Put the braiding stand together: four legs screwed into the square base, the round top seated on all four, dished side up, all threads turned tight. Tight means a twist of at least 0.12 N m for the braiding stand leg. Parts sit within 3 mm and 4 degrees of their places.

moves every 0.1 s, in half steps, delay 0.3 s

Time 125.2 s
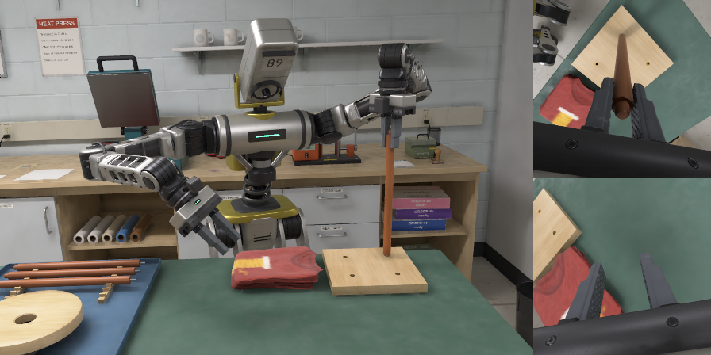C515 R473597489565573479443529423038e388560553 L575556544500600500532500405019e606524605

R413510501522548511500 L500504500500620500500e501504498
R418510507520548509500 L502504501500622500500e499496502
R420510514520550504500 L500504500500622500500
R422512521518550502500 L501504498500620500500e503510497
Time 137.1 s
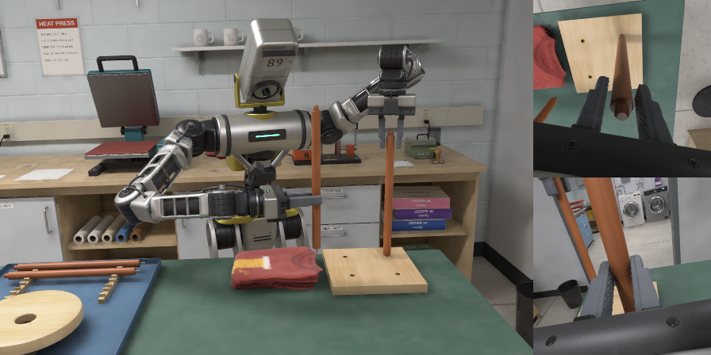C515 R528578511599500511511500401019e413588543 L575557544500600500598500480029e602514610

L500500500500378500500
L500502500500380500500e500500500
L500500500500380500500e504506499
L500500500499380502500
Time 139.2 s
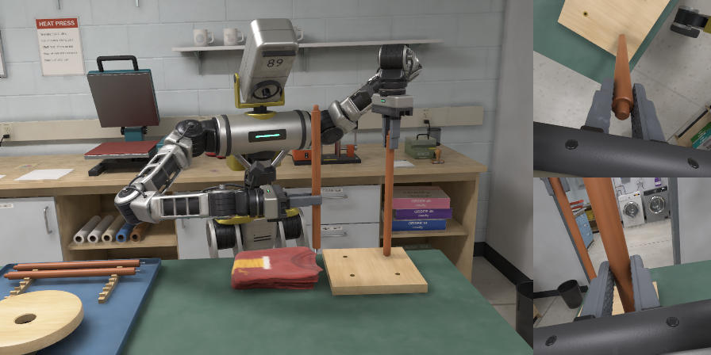C515 R528578511599500511511500401019e413588543 L575557544500600500491500600019e601512611

L500504500500620500500e511520493
L500504500500622500500
L500504500500622500500e509518492
L500504500500620500500
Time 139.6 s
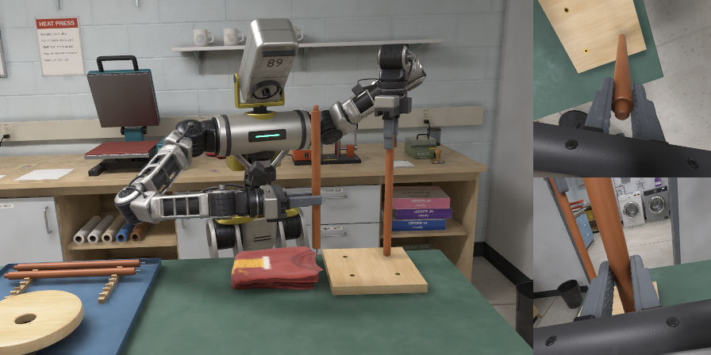C515 R528578511599500511511500401019e413588543 L575557544500600500564500577019e603515610

L500504500500620500500
L500504500500622500500e507518492
L500504500500622500500
L500504500500620500500e506516494
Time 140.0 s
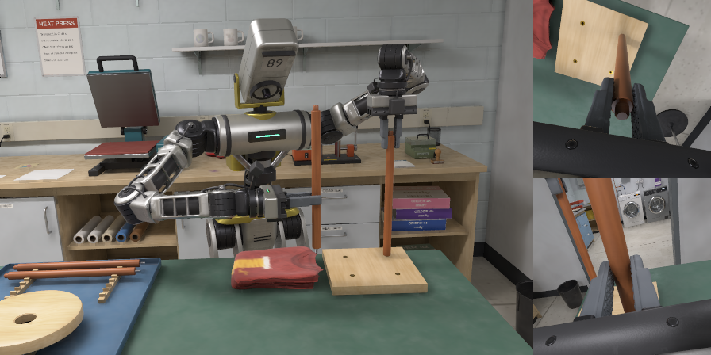C515 R528578511599500511511500401019e413588543 L575557544500600500600500499019e605519608

L500504500500620500500
L500504500500622500500e504514493
L500504500500622500500
L500504500500622500500e503508497
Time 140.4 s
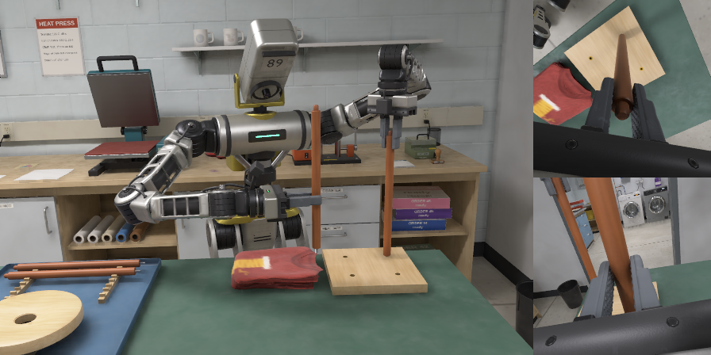C515 R528578511599500511511500401019e413588543 L575557544500600500561500421019e606523606

L500504500500620500500e500498500
L500504500500620500500
L500504500500622500500e500502500
L500504500500622500500e499496502
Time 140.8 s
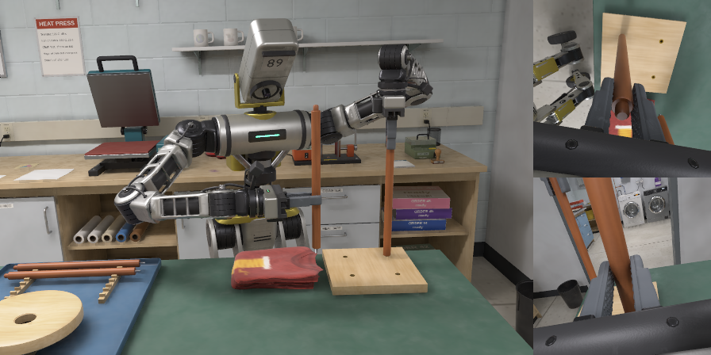C515 R528578511599500511511500401019e413588543 L575557544500600500466500406019e607525605

L500504500500620500500
L500504500500620500500e504512495
L500504500500614500510
L500502500500572500500
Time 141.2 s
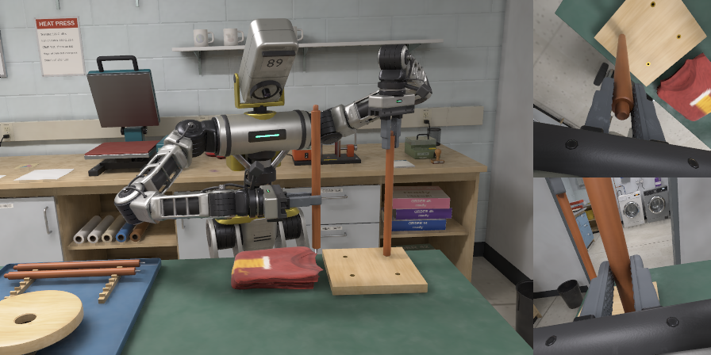C515 R528578511599500511511500401019e413588543 L575557544500600500409500458019e607525605

L501500498500526500500
hold
L500500500
hold
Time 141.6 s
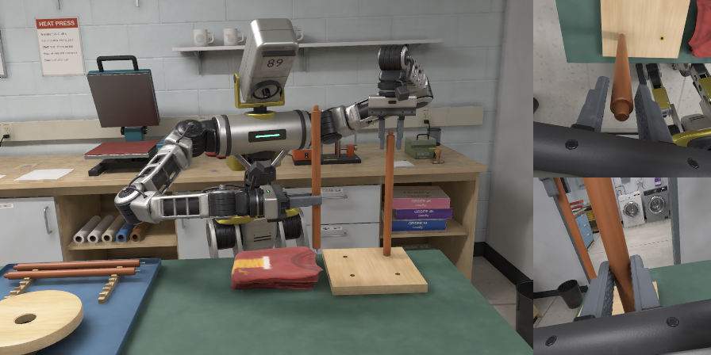C515 R528578511599500511511500401019e413588543 L575557544500600500402500522029e607528603

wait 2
L500500500500450500500e498490506
L500500500500400500500
L500498500500382500500
L500498500500380500500e497484509
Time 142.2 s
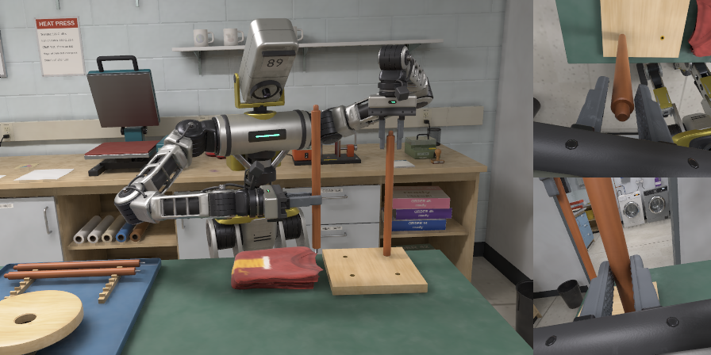C515 R528578511599500511511500401019e413588543 L575557544500600500402500518029e607527604

L500500500500378500500
L497500501500380500500e495482509
L498500499500380500500
L500500500500378500500e493482508
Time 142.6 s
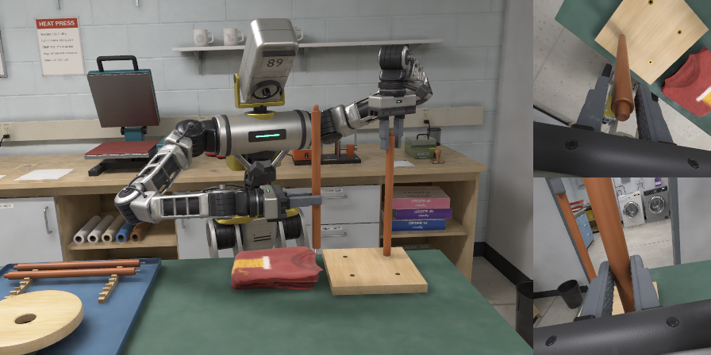C515 R528578511599500511511500401019e413588543 L575557544500600500423500436029e606524605

L500500500500378500500
L500500500500380500500e493482508
L500500500500380500500
L502500501500380500500e491480510
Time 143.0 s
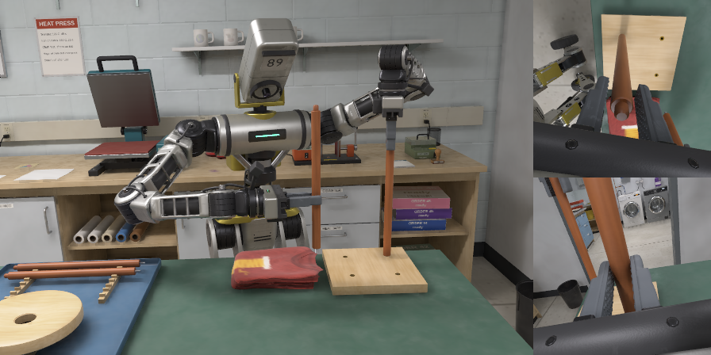C515 R528578511599500511511500401019e413588543 L575557544500600500491500400029e606521607

L500500500500378500500
L500498500500378500500
L500500500500380500500e489478509
L500500500500380500500
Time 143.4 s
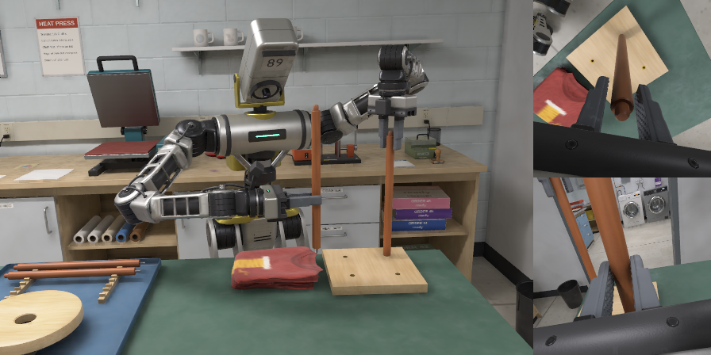C515 R528578511599500511511500401019e413588543 L575557544500600500572500431029e604518609

L499498502500380500500e488478511
L500500500499378502500
L500500500499378502500
L500500500500380500500
